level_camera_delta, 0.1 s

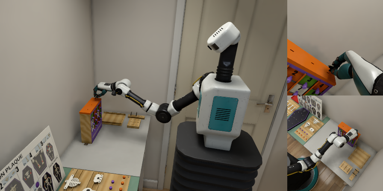R -287 567 1303, -52 82 24, -81 -56 16, 0, tips 15 41 125, 23 54 125, 7 55 125, -10 43 56, -22 42 51. Base. Camera 831, 2 39 92, 100 -5 0

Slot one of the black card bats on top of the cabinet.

R501507500503496500500t502514495i499493498m499493497r500500500l500500500 B500500500
